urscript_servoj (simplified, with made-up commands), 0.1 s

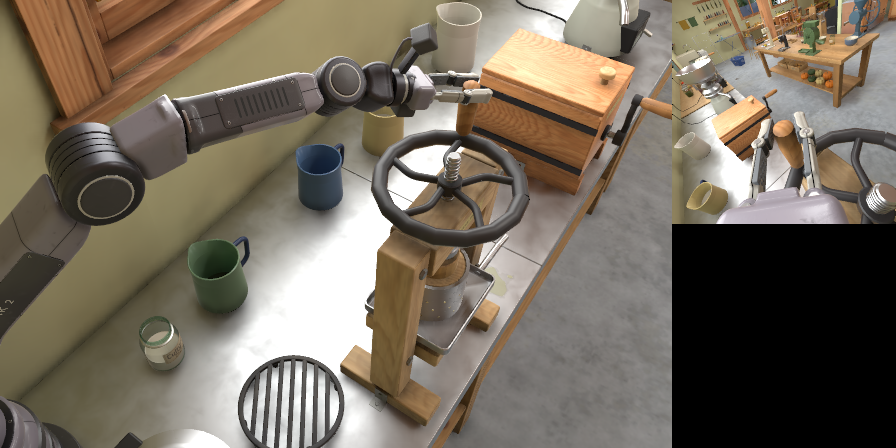R joints 24 48 49 132 -13 50, 680 -334 503, 80 -53 -27, -56 -83 0, 23. Camera 46 -582 1005, 52 39 -76, 59 -81 -2
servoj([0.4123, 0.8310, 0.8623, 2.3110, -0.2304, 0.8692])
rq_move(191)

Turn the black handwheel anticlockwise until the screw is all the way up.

servoj([0.3666, 0.6189, 1.2143, 2.0906, -0.2275, 1.1251])
rq_move(216)
